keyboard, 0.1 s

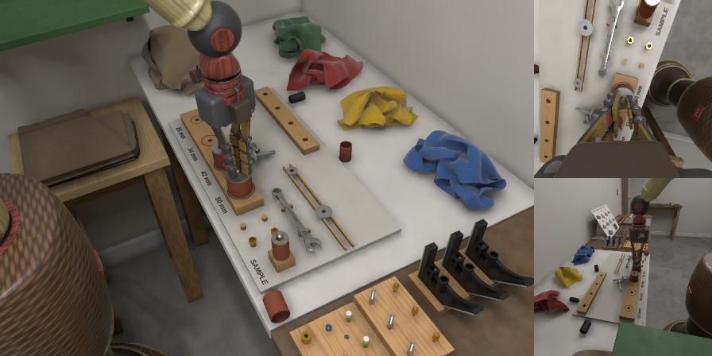R -103 604 670, 0 100 0, -73 0 -68, 12. Base. Camera 705, -5 69 72, 100 7 0

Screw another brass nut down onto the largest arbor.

> z12
